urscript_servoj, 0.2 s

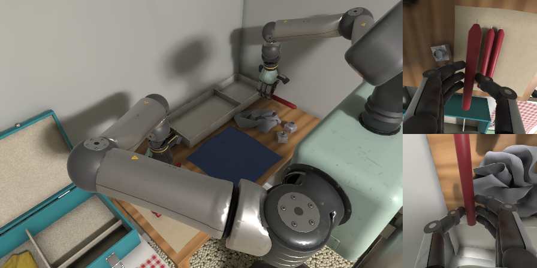R joints 104 52 -122 79 -76 5 26, 564 -478 95, -1 -16 -99, 1 99 -16, 17, tips 0 -17 145, 23 17 146, 0 18 146, -23 18 147. L joints 100 33 -111 100 -71 1 158, 547 167 94, 8 0 -100, -100 -2 -8, 18, tips 0 18 144, 23 -17 146, 0 -18 146, -23 -18 146. Torso joints 708. Base. Camera -5 495 886, 53 -50 -69, -70 -71 -3
servoj([1.8232, 0.9096, -2.1363, 1.3720, -1.3210, 0.0829, 0.4566]) # right
rq_move(220) # right
set_thumb([0.000, -0.017, 0.145]) # right
set_index([0.023, 0.017, 0.146]) # right
set_middle([0.000, 0.018, 0.146]) # right
set_ring([-0.023, 0.018, 0.147]) # right
servoj([1.7404, 0.5676, -1.9375, 1.7442, -1.2476, 0.0203, 2.7609]) # left
rq_move(219) # left
set_thumb([0.000, 0.018, 0.144]) # left
set_index([0.023, -0.017, 0.146]) # left
set_middle([0.000, -0.018, 0.146]) # left
set_ring([-0.023, -0.018, 0.146]) # left
set_torso([0.708])
set_base([0.000, 0.000, 0.0000])

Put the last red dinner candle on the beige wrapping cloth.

servoj([1.8248, 0.9088, -2.1362, 1.3712, -1.3231, 0.0842, 0.4558]) # right
rq_move(249) # right
set_thumb([0.000, -0.004, 0.139]) # right
set_index([0.023, 0.008, 0.143]) # right
set_middle([0.000, 0.009, 0.143]) # right
set_ring([-0.023, 0.011, 0.144]) # right
servoj([1.7246, 0.5831, -1.9310, 1.8003, -1.2566, 0.0056, 2.8083]) # left
rq_move(249) # left
set_thumb([0.000, 0.006, 0.139]) # left
set_index([0.023, -0.009, 0.144]) # left
set_middle([0.000, -0.012, 0.144]) # left
set_ring([-0.023, -0.011, 0.144]) # left
set_torso([0.707])
